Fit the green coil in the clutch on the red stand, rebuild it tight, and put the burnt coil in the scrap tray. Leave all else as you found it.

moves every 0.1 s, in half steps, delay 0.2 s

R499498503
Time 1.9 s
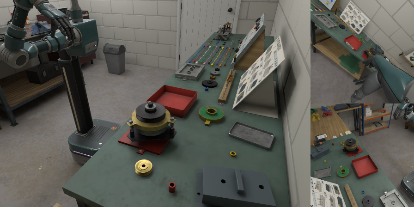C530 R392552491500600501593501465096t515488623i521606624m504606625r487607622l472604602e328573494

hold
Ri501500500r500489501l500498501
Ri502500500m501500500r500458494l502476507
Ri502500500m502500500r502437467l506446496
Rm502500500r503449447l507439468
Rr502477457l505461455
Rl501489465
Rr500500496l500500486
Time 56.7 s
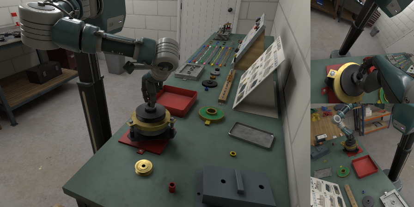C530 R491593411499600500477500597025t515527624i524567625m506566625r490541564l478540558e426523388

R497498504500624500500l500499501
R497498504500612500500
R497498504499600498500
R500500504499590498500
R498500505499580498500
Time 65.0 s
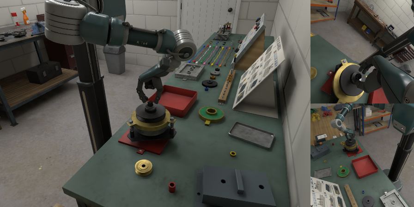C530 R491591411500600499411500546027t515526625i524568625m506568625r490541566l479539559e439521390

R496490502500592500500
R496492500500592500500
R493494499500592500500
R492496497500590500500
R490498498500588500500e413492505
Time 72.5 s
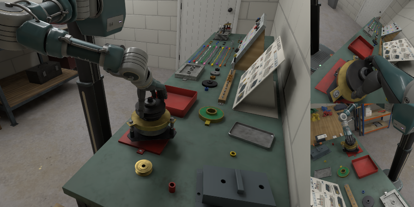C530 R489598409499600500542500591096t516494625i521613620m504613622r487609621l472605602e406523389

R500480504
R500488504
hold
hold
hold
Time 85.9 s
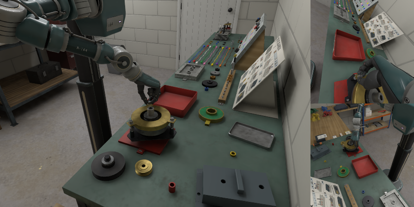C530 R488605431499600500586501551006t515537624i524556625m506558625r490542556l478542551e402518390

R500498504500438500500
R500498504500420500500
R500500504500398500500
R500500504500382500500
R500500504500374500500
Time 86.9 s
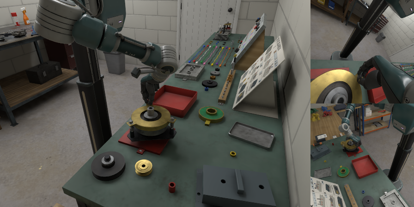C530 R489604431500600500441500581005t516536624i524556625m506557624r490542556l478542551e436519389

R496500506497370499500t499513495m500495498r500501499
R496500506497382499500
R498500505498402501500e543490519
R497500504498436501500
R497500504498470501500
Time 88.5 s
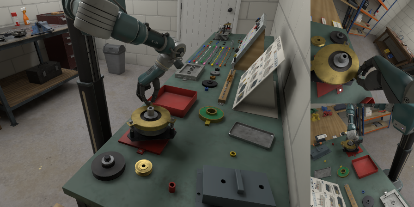C530 R489604432499600500403499474012t516533625i524560626m506560625r490543556l478542551e458519397

R498500501500614500500r500497504
R498500501500626500500i499501500r500499505l500500502e427510473
R498498501500628500500m500501500l501500502
R498498501500630500500r500501504e398502474
R499498503500628500500l501500502
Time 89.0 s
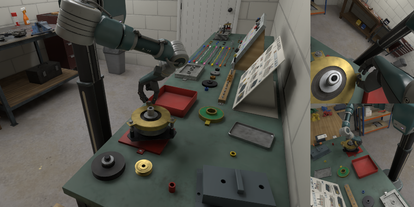C530 R489604432499600500418499557021t515529624i524565626m506564626r490539563l478539556e447522392

R497498504500628500500l500500502
R497500504499628498500e380494492
R496500502499624498500l500500501
R499498503499618498500
R498498505500602500500
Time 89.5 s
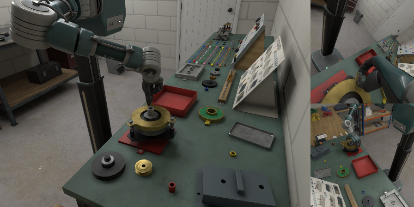C530 R489604431499600500515500599021t515529624i523565626m506565625r490540566l479539559e421522388

R498498505499582498500
R500498504499570498500
R500498504500566500500
R498498505500564500500
R498500505500564500500
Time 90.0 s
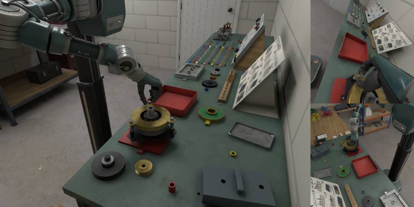C530 R489604431499600500580501560021t515529624i523565626m506565625r490540566l479539559e402521390

R498500505500564500500
R500500504500564500500
R499500503498570501500
R502498504497578499500
R504498503499586498500
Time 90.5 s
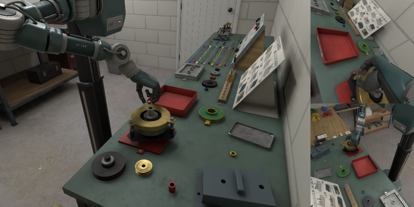C530 R488604432499600500600501510021t515529624i523565626m506565625r490540566l479539559e399522391

R502498504499600498500e581526489
R501500502500616500500
R502498504498626501500
R500500504498628501500t500502500i500498500m500498500e639556515
R498500505498614501500t500505500i500494500m500495500
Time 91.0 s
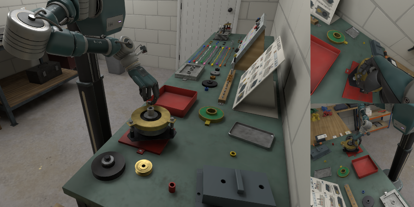C530 R489604432500600501573501432021t515529624i523565626m506565625r490540566l479539559e415529389

R497500504499596503500m500495500
R497502504499560503500t500505500i500494500m500495500
R499506503499526503500t500504500i500494500m500495500
Rt500504500i500494500m500495500
Rt500501499i500498499m500499499
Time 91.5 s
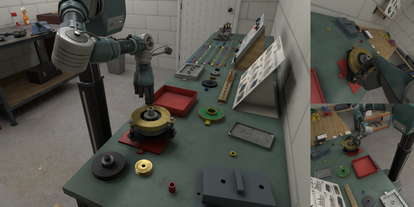C530 R489604432500600500504500400010t515534624i524559626m506559626r490540566l479539559e439541393

Rt500507497i499496498m500498498r500500499l500500499
Rt501513495i499494497m500495497r500500497l501500497
Rt501515495i498492497m500494497
R497500504500490500500t501514496r500500497l501501497
R499500503500460500500m499493497r500500497l501500498e471476487
R499500503500426500500t501513496r500500497l500500498
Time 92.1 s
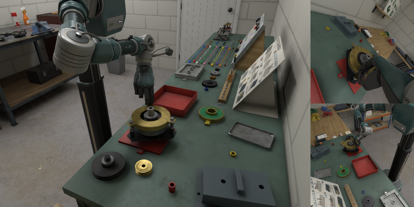C530 R489604432500600500503500400007t515536624i524557626m506558625r490540564l479539557e440541393

R496500502502396499500r500500497l500500498
R496500502502380499500e369442477
R496498502499372498500r500501497l500501498
R499498503499378498500
R499498503499392498500
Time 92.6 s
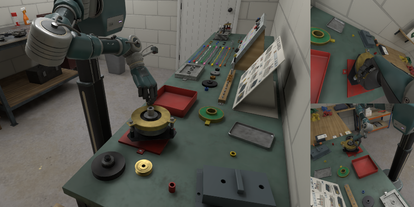C530 R489604432499600501563501423006t516536624i524557626m505557625r490540560l479540554e423532389

R499498503502406499500t499513496i498491497r499501498l500501499e425466510
R499498503502416499500
R499498503502426499500
R499500503502434499500
R500500504500438500500t498512496r500502499l500501499
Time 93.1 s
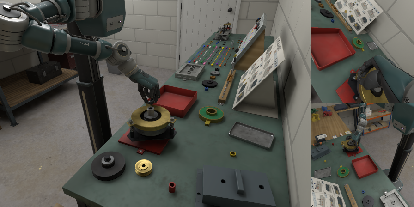C530 R488604431499600500600501502005t517537624i524557626m505557625r490542557l478541552e401523390

R500500504499440498500
R499500503499438498500
R499498503500438500500t499511496i499493497m501495498
R499498503500436500500
R500498504500434500500t498513495i498492497m501494497e533510495
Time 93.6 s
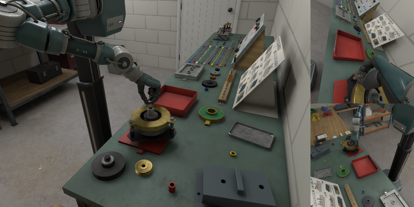C530 R488604431499600500584501554005t516537624i524556626m505557625r490543556l478542551e401521390

R500500504500416500500
R500500504500396500500
R500498504500380500500t499511496m500494498
R500498504500374500500t500513495m500494497
R500500504500372500500
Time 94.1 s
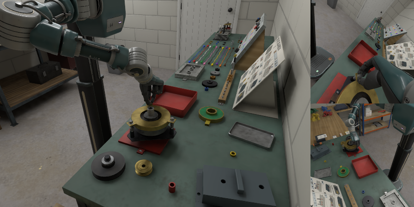C530 R489604431499600500533501595006t515536624i524557626m506557625r490543556l478542550e413523388

R500500504500372500500
R498498505500370500500e608498521
R498498505497370499500
R500498504497370499500e592484528
R500500504497372499500t501512496i499494498m500495498e578484528
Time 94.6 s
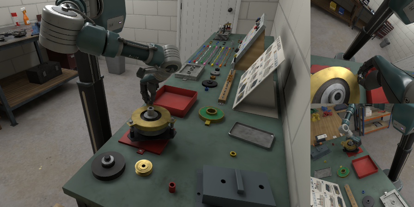C530 R489604432500600501431499573006t514536624i524556625m506557625r490543556l478542550e439525390

R500500504499386498500t500505498i500497499m500498499
R498500505499406498500t499499500i499500500m500501500
R499498503497440499500t498498500i499501500e522488509
Rt498498500i499501499m500503500
R499498503t499498500i500502499m500503500
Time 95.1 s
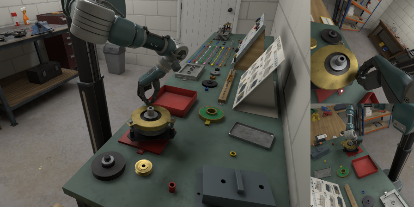C530 R489604432499600501402500481007t516535624i524558626m507557625r490543556l478542550e456522396

R499496503500504500500t500496500i500504500m500505500
R499498503500526500500t500496500i500507500m500505500r500499502l500499501
R500498500500554500500i500505500r500498506l501498505
R498500501500588500500i500502500m500502501r500498504l501498507
R498498501500612500500r500498506l501498505e447508479
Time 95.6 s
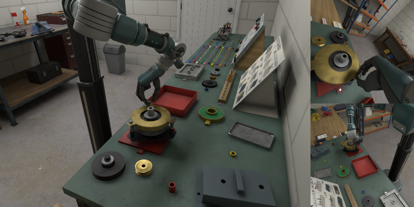C530 R489603432499600500403499475017t515530624i523563625m507562625r490543556l478542551e457521396

R498500501500624500500r500499505l500500503
R498498501499628498500l500500502
R496500502500628500500e403504474
R498498501500628500500r500500501
R499498503500628500500r500500501l500499501
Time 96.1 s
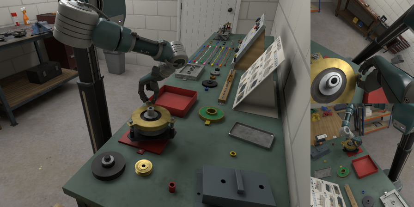C530 R489604432499600500422500563021t515529624i523565625m507565626r490540565l478540558e443524391

R499498503499628498500
R497498504499626498500e384490499
R497498504499620498500l501500500
R498498505499606498500
R498500505499586498500
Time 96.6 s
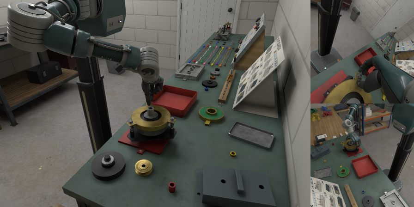C530 R489604431499600500521501598021t515529624i523565625m507564626r490540566l478539559e416523388

R500500504499572498500
R500500504500566500500
R498498505502564499500
R496498506502564499500
R498498505500564500500
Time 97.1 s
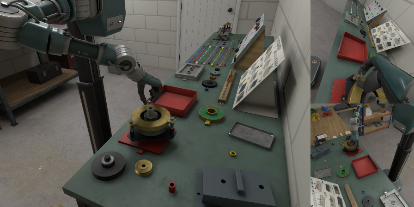C530 R489604431499600499582501557021t515529624i523565625m507564626r490540566l479539559e401522390

R500498504498564501500e491516504
R502500504498572501500
R501500502499584498500e512538501
R504496503499592498500
R499500503500608500500
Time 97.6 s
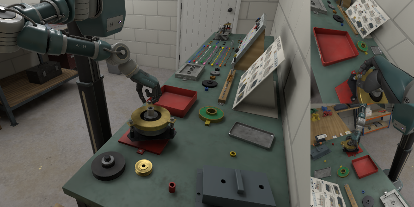C530 R488604432498600500600502505021t515529624i523565625m507564626r490540566l479539559e398525391

R502498504499622498500t500501501i500497500m500497500e595584503
R502500504498628501500t500504501i500495500m500494500
R500500504498626501500i500495500
R500500504498602501500t500506500i500494500m500494500
R498500505499574503500t500507500i500494500m500494500e577526516
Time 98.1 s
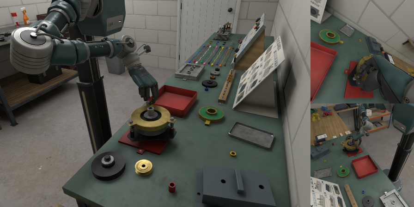C530 R489603432500600501563501423017t515530625i523562626m507562626r490540566l479539559e416542391

R497500504500556504500t500507499i500494499m500499499e577468498
R499502503499536503500t501503499i500498499m499497498e563450492
R499504503t501508497i499496498m499494497r500500499l500500499
Rt502511496i499495498m499493497r500500497l500500497
R496502502501500502500t502513496m500493497l501500497
